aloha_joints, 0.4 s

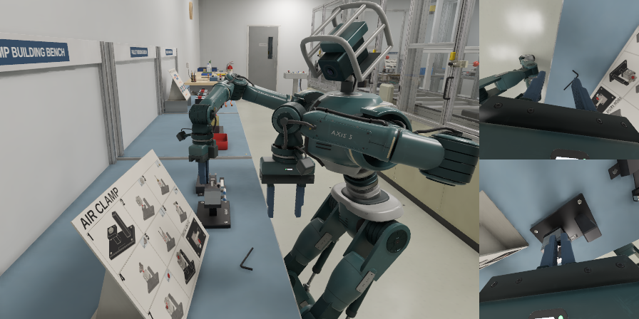R joints 111 11 -112 78 -65 78 93, 500 -20 129, -1 0 -100, -54 -84 0, 8. L joints 118 76 -104 114 101 -100 -64, 382 358 180, 1 0 -100, 98 -21 1, 50. Torso joints 336. Base. Camera 661 1001 517, -25 -92 -30, -97 26 0
[2.066, 1.321, -1.809, 1.983, 1.771, -1.737, -1.123, 0.45, 1.931, 0.187, -1.958, 1.358, -1.139, 1.356, 1.630, 0.07, 0.336, 0.000, 0.000, 0.000]

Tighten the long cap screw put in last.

[2.066, 1.322, -1.809, 1.983, 1.771, -1.737, -1.123, 0.45, 1.944, 0.183, -1.978, 1.359, -1.115, 1.349, 1.838, 0.00, 0.336, 0.000, 0.000, 0.000]
